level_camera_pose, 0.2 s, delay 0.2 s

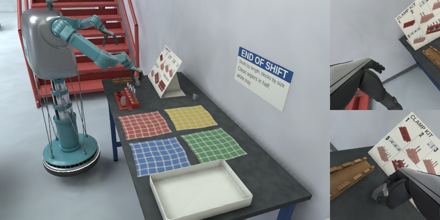R -200 787 1860, 0 100 0, 91 0 42, 20, tips 15 29 124, 21 63 125, 4 64 124. L -439 585 2132, 0 100 0, -84 0 -55, 96, tips 15 12 123, 21 -106 124, 4 -106 125. Base. Camera 834, 1 49 87, 100 -2 0
R450697715500600500591500542020t500500500i500500500m500500500 L390646783500600500416500445096t500500500i500500500m500500500 B500500500

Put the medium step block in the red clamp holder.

R449686715500600500586500552005t502523492i499484494m500493497
